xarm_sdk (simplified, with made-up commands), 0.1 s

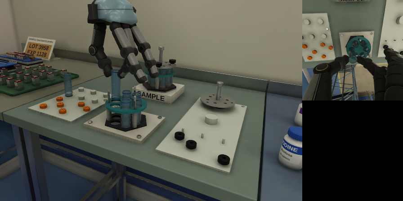R 421 -255 147, -3 -7 -100, -32 -94 7, 19, tips 0 -21 175, 30 97 176, 0 21 177, -30 102 174. Camera -119 -462 295, 91 18 -37, 21 -98 4
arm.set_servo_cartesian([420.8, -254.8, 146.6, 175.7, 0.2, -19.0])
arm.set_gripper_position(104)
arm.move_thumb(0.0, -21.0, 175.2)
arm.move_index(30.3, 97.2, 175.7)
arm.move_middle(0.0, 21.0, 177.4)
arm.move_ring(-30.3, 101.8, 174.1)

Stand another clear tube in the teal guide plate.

arm.set_servo_cartesian([420.8, -255.0, 145.5, 175.7, 0.3, -19.0])
arm.set_gripper_position(22)
arm.move_thumb(0.0, -10.5, 171.6)
arm.move_index(30.3, 96.8, 175.8)
arm.move_middle(0.0, 4.0, 171.4)
arm.move_ring(-30.3, 107.7, 169.7)
